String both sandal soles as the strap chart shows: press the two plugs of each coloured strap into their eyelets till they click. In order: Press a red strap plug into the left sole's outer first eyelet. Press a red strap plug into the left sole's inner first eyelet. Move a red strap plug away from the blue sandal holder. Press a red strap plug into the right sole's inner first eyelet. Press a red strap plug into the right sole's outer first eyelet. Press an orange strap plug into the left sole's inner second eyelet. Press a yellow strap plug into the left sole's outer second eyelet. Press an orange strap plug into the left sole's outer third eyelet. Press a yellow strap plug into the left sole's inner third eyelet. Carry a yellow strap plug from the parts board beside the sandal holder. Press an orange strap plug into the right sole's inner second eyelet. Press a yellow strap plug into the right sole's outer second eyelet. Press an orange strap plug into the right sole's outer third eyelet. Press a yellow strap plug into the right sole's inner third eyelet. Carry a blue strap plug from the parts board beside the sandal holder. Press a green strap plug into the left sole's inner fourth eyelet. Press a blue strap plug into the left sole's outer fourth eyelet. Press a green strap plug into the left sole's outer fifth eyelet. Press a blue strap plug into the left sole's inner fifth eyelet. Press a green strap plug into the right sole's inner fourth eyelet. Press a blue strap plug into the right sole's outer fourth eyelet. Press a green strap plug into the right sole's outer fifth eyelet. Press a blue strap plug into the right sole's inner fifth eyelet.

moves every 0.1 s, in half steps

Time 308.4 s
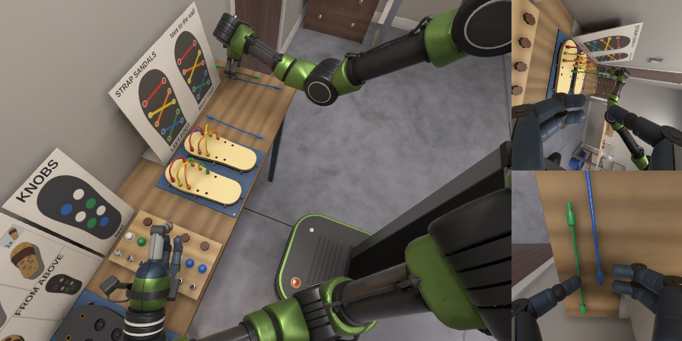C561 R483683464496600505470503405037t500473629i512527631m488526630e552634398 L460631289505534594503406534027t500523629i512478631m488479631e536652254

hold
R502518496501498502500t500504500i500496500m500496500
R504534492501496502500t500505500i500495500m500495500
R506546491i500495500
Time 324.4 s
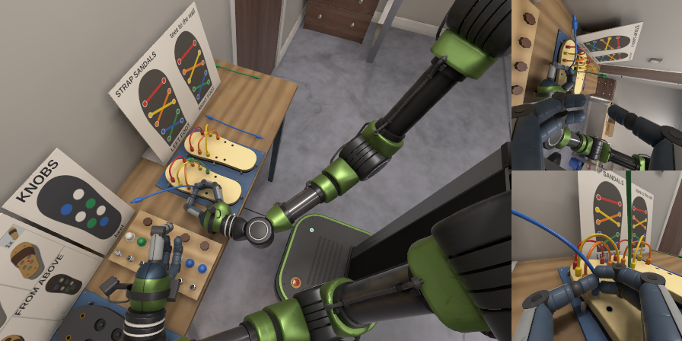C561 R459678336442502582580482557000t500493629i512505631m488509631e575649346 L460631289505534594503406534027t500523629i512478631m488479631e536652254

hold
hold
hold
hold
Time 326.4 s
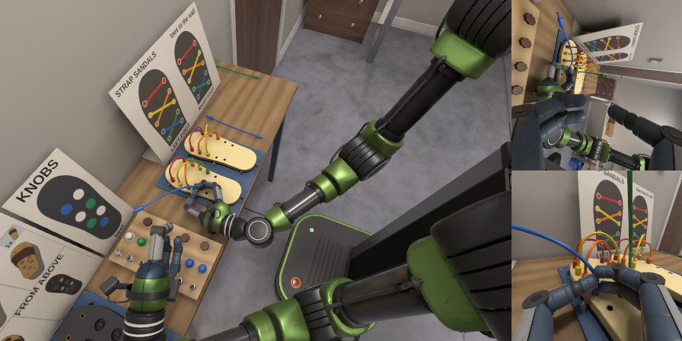C561 R459678336442502582580482557000t500493629i512505631m488509631e574649346 L460630289505534594503406534027t500523629i512478631m488479631e536652254

hold
hold
Ri500495497
hold
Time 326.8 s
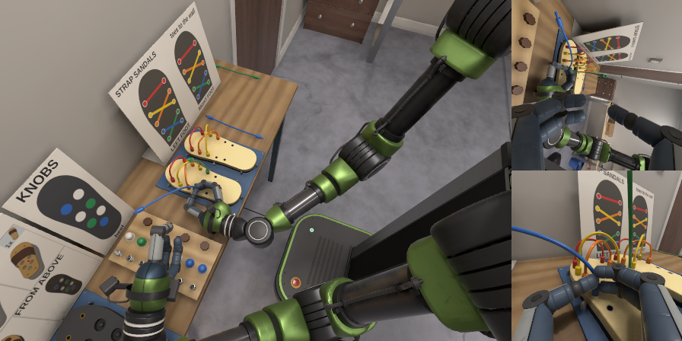C561 R459678336442502582580482557000t500493629i512505631m488509631e574649346 L460630289505534594503406534027t500523629i512478631m488479631e536652254

hold
hold
hold
hold
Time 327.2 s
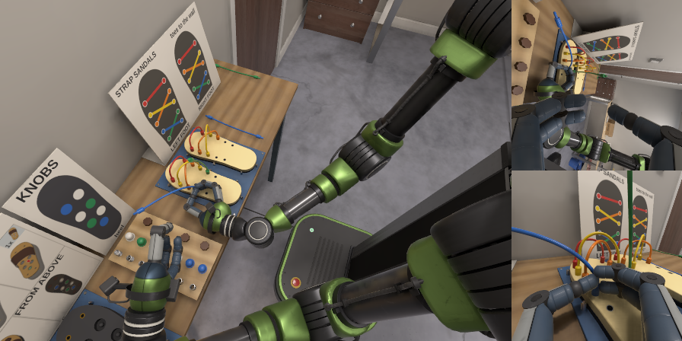C561 R459678336442502582580482557000t500494629i512505631m488509631e574649346 L460630289505534594503406534027t500523629i512478631m488479631e536652254

hold
hold
hold
hold
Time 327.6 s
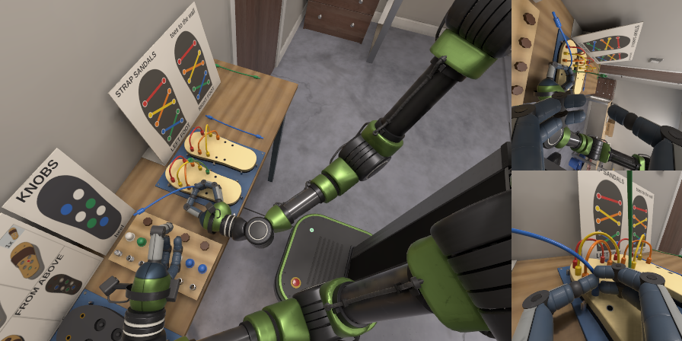C561 R459678336442502582580482557000t500494629i512505631m488509631e574649346 L460630289505534594503406534027t500523629i512478631m488479631e536652254

hold
hold
hold
hold
hold
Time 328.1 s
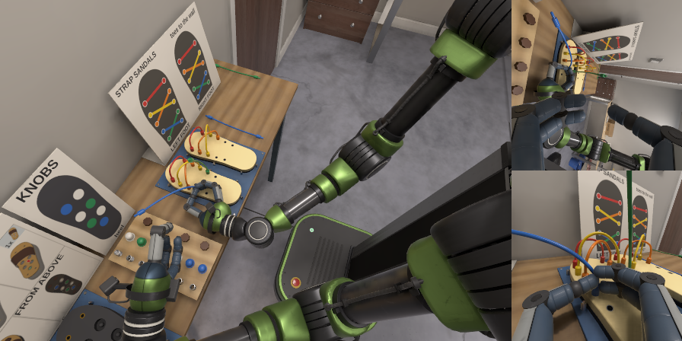C561 R459678336442502582580482557000t500494629i512505631m488509631e574649346 L460630289505534594503406534027t500523629i512478631m488479631e536652254

R504500502 Lt500502500i500498500m500498500
R506494501t500502498i500498498m500496498 Lt500506500i500494500m500493500
R504492499t500494499i500507499m500504499 Lt500506500m500494500
Rt500486501i500514500m500511500 L504500502498500501500
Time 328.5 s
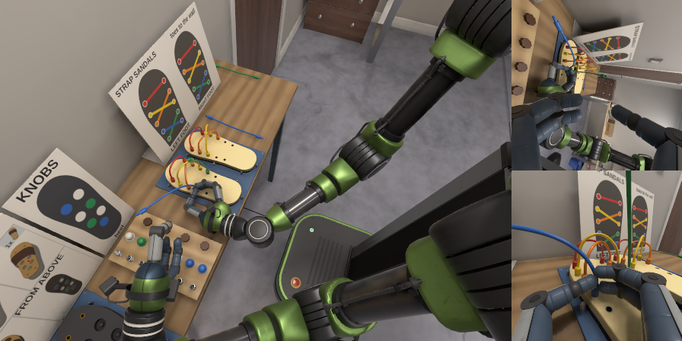C561 R459678336442502581580482557000t500491628i512507630m488510630e575650346 L460631289505534594503406534037t500528629i512474631m488473631e536652254

R507496496t500485501i500516500m500512500 L507504510491502511500
R510494491 L509510520477502523500
R518494480t500495500i500506500 L510522537458504538500
R524492472 L508532548446506549500
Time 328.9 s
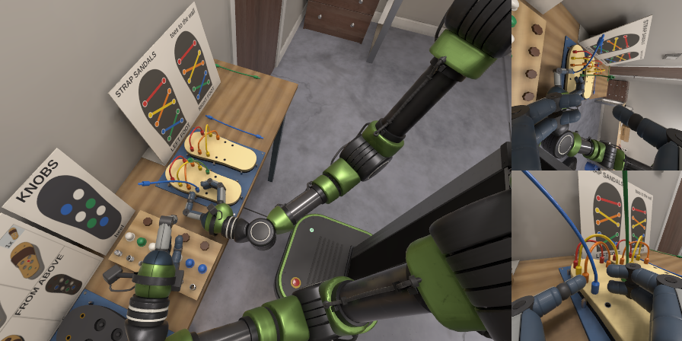C561 R461677334442502581580482557026t500478630i512521631m488520630e576650346 L460634292500548587516414548039t500529629i512473631m488473631e536652255

R531486460 L506540556438506554500
R537474458506498501500 L501544559434506556500
R548448485523490506500 L500544560432506556500
R558424521548484511500 L500542560432506556500
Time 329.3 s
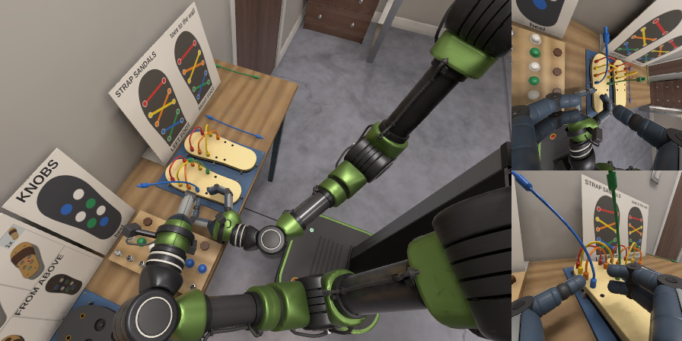C561 R467671329440496580578479558026t500478630i512521631m488521630e579651346 L460642302482575563542448574039t500529629i512473631m488473631e537652259

R560414561568478515500 L503538561432506556500
R556412580578476512500 L506536559432508556500
R553422590583476509500 L511532555432510556500
R550430589584478503500 L514528549433512555500
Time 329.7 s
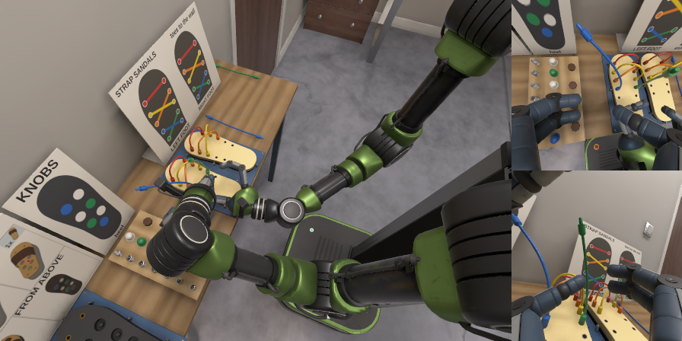C561 R476657341431460560572458555026t500478630i512521631m488521630e596655360 L460649311458585532556497583039t500529629i512472631m488473631e541653265

R548444589585480498500 L519524543433516555500
R544454586585480493500 L523522538434518552500
R538464588583480490500 L524520532431522549500
R532472590580480487500 L523520528430522547500
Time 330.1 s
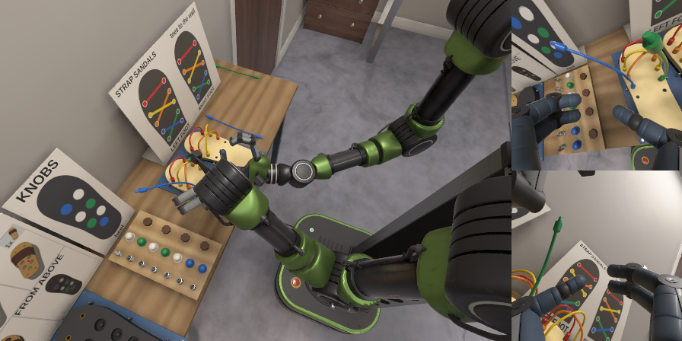C561 R481649353424443531565435539026t500478630i512521631m488521630e616655369 L462652316437578508558539571039t500529629i512472631m488473631e548654269

R524480593578482486500 L525518522428524544500
R517480593573482487500 L524516518427526542500
R513476595571482491500 L522514514426526540500
R514470599570482494500 L519512514425526539500
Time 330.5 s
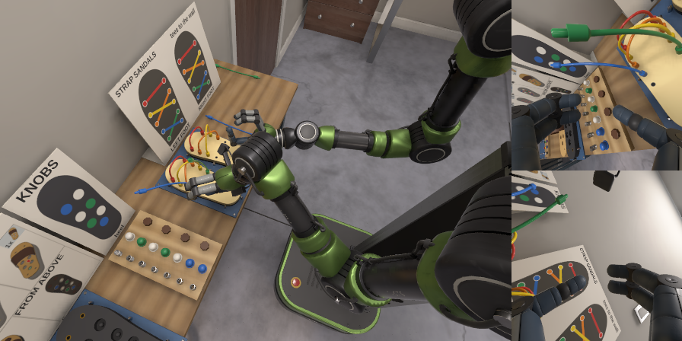C561 R485645370418443492556418510026t500478630i512521631m488521630e625653362 L466655320418556488550581532039t500529629i512472631m488473631e555655269

R519464603573482494500 L516508513425526536500
R523460605577482496500 L514504514424526534500
R529462604580484494500 L514500514423524533500
R534466600583484490500 L512498518421524534500
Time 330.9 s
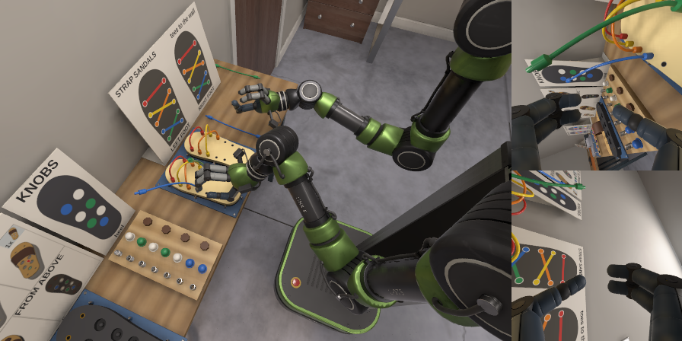C561 R488639387419457460554419477026t500478630i512521631m488521630e616655357 L468656322407531482534593485039t500529629i512472631m488473631e558655269

R539472597582486486500 L512494521421522534500
R543478596581486481500 L512492525421522534500
R547480594581488477500 L512490528421522534500
R548478593580490472500 L511488534420520532500
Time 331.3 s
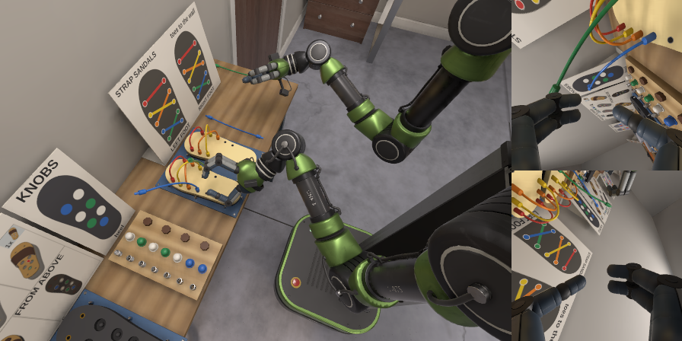C561 R496636404420491441549432445026t500478630i512521631m488521630e604656364 L469654327401504487511580441039t500529629i512472631m488473631e559655269

R548472589578490469500 L509486538420518532500
R545466585576490466500 L506486542423516533500
R539460572568492469500 L502488542431514530500
R530456559559492473500 L497490538442512525500
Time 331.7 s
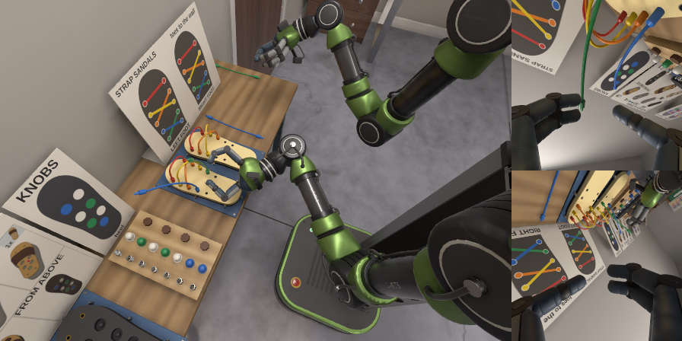C561 R504632418425531442541453422026t500478630i512521631m488521630e595655377 L470651335401483499493547412039t500529629i512472631m488473631e559655270

R519456538544492480500 L490492528456508517500
R510460522532494486500 L485492517472506512500
R504474509519496492500 L487494506484502506500
hold
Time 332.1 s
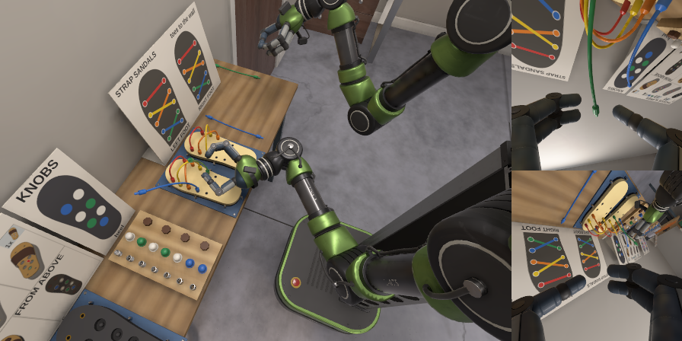C561 R505627423430547446540464416026t500478630i512521631m488521630e589652385 L468650338403477506487530406039t500529629i512472631m488473631e558655272

L499498498498500501500
hold
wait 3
R501498494 L501498494
L500498493
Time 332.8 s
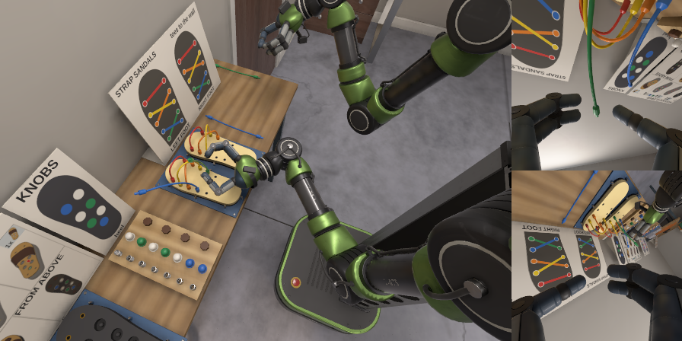C561 R505627423430548447541465416026t500478630i512521631m488521630e588652386 L468650339403477506487530405039t500529629i512472631m488473631e558655272

R501498494
hold
hold
hold
R501498497 L489496498503500501500t500495500i500505500m500505500
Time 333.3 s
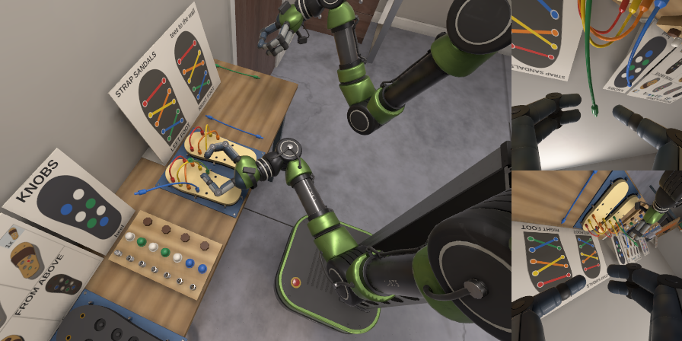C561 R505627422430548447541465416026t500478630i512521631m488521630e588652386 L467650338403477506487530405039t500529629i512472631m488473631e558655272

L478492500506500501500
L465488502508500502500t500495500i500505500m500505500
L461486502508500502500t500495500i500505500m500505500
L464488500t500495500i500505500m500505500
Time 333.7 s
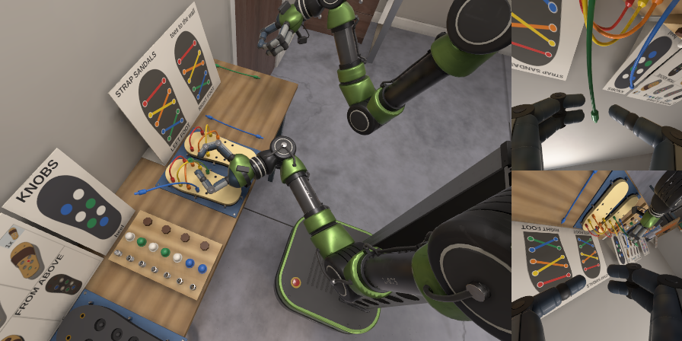C561 R505627422430548447541465416026t500478630i512521631m488521630e588652386 L462648338403476505487534407028t500523629i512478631m488478631e557655274

L473490499t500495500i500505500m500505500
L486494497t500495500i500505500m500505500
Lt500495500i500505500m500505500
Lt500495500i500505500m500505500
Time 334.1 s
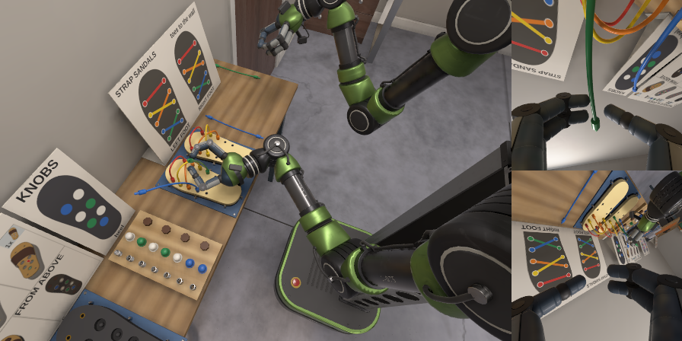C561 R505627422430548447541465416026t500478630i512521631m488521630e588652386 L459647339403476505487534407016t500517629i512484631m488484631e555655276

Lt500495500i500505500m500505500
Lt500495500i500505500m500505500
Lt500495500i500505500m500505500
Lt500495500i500505500m500505500
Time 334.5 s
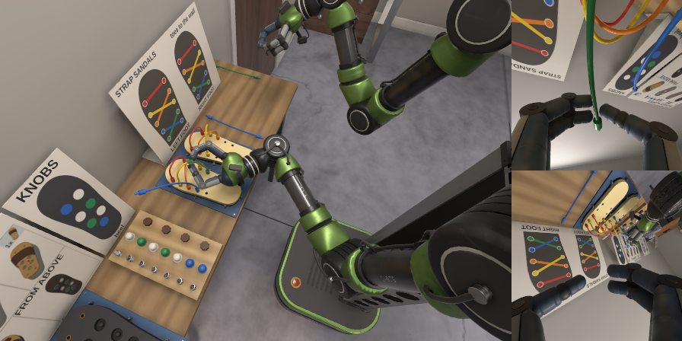C561 R505627422430548447541465416026t500478630i512521631m488521630e588652386 L459647339403476505487534407005t500511629i512489631m488489631e555655276

Lt500495500i500505500m500505500
Lt500495500i500505500m500505500
Lt500499499i500506499m500501499
Li500506499
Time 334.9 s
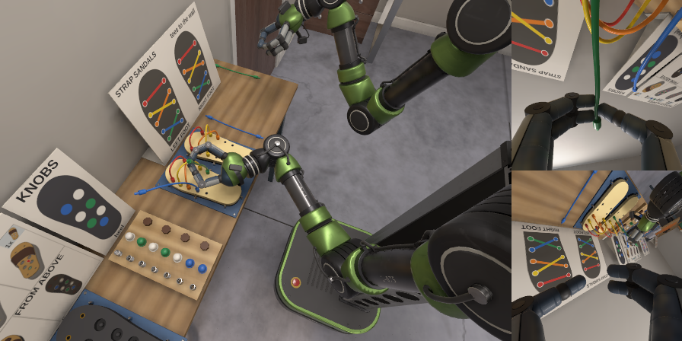C561 R505627422430548447541465416026t500478630i512521631m488521630e588652386 L459647339403476505487534407001t500509631i512492632m488491632e555655276

Lt500496497i500503498m500504498
Lt500494497m500505498
L502500496507498500500
L505502497522496500500t500495498m500504498
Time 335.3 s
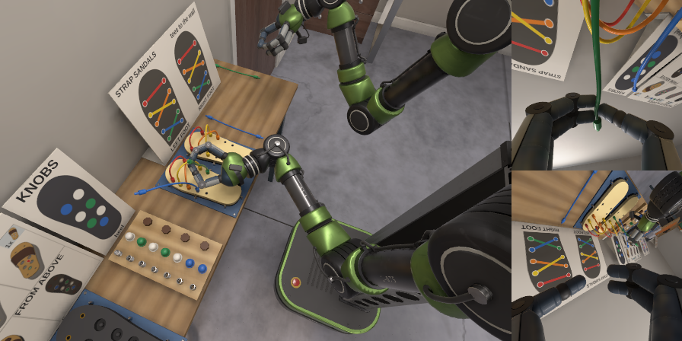C561 R505627422430548447541465416026t500478630i512521631m488521630e588652386 L459647338403476504487535407000t500509630i512492631m488492631e555655276

L507504496542494498500
L509508496563490496500
L510510493575488493500
L512514492583488490500t500495497i500504498
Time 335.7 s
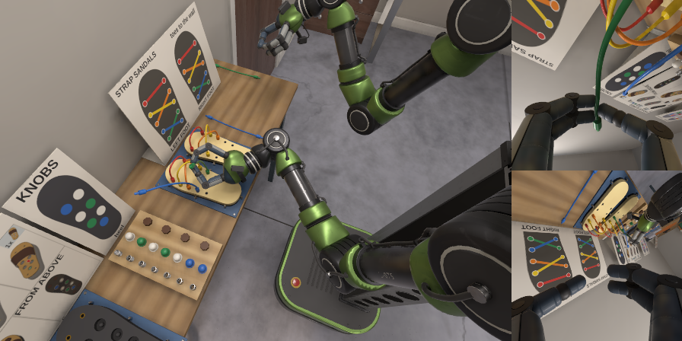C561 R505627422430548447541465416026t500478630i512521631m488521630e588652386 L460648338403477495491557418000t500509630i512492631m488492631e554654279

L512516492584490489500t500494497m500505498
L510520491586490488500m500505497
L510520491586492485500t500493496i500505497
L509522489585494483500m500506497
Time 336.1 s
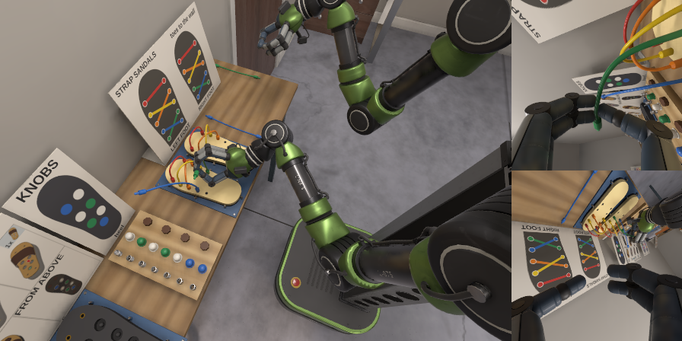C561 R505627422430548446541465416026t500478630i512521631m488521630e588652386 L462652336403492479501592461000t500509630i512492631m488492631e554654279

L508524490585498483500
L505526489585500483500t500493496
L505528489585504483500
L505528489585506483500
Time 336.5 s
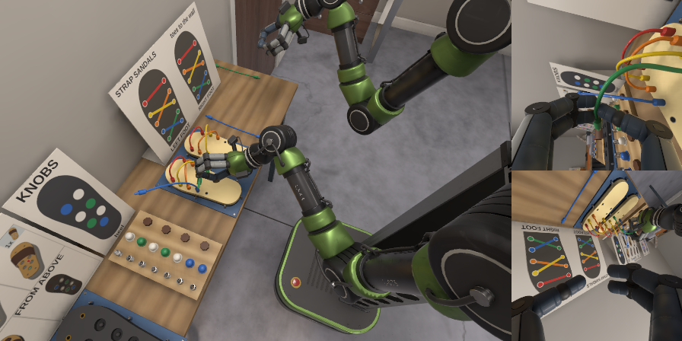C561 R505627422430548446541465416026t500478630i512521631m488521630e588652386 L463657335403513479511599511000t500509630i512492631m488492631e557655272

L505528489585508486500
L504530492585510486500
L503532493583512487500
L503532493584514489500
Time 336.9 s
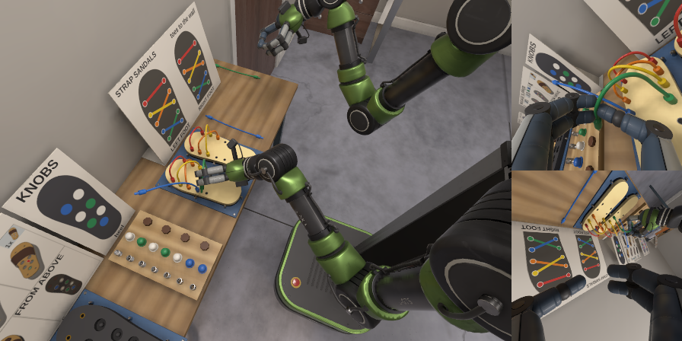C561 R505627422430548446541465416026t500478630i512521631m488521630e588652386 L463663334404528495521581556000t500508630i512492631m488492631e563656261

L501530494583516490500
L501530494579516492500
L502526496572516495500
L502524496564514498500
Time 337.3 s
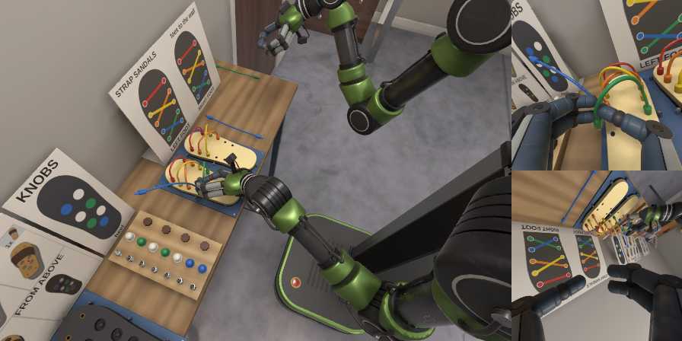C561 R505627422430548447541465416026t500478630i512521631m488521630e588652386 L463668334406532515530550581000t500508630i512492631m488492631e573655252

L501518497552510499500
L501514497540508499500
L501510497530506502500t500494497m500505498
L502508499521506503500t500496498i500503499m500504499
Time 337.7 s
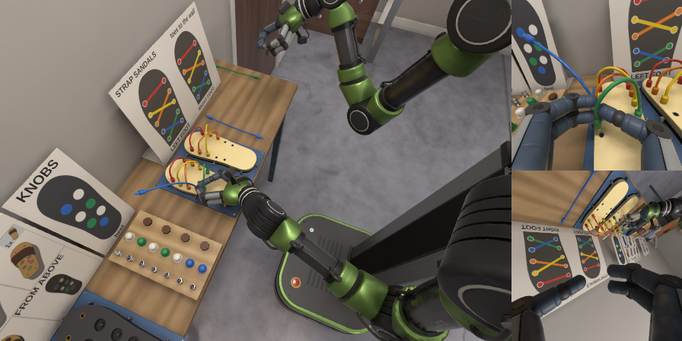C561 R505627422430548447541465416026t500478630i512521631m488521630e588652386 L463671335408525530535522591000t500508630i512492631m488492631e578654251

L502506499513504501500
hold
hold
Lm500503498
